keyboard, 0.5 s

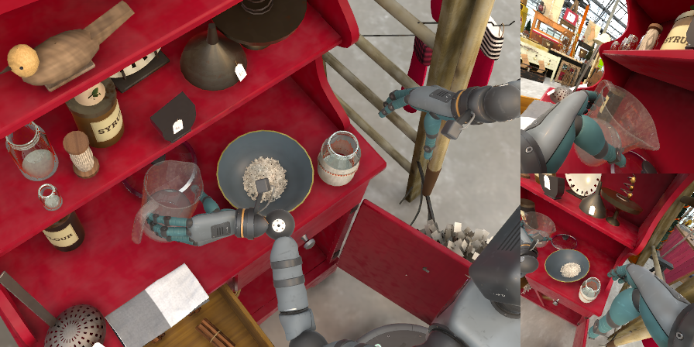R 318 1142 647, -19 97 -13, -64 -2 77, 96, tips 15 -12 123, 21 106 124, 4 107 126, -12 107 122, -28 105 102. L -133 1310 567, -74 32 60, 68 29 68, 96, tips 14 14 122, 21 -110 121, 4 -108 125, -13 -105 122, -27 -99 105. Camera 1446, 3 90 44, 100 -3 0

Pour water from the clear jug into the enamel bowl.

L> d17 r8 w9 k7 e18 j5 x3
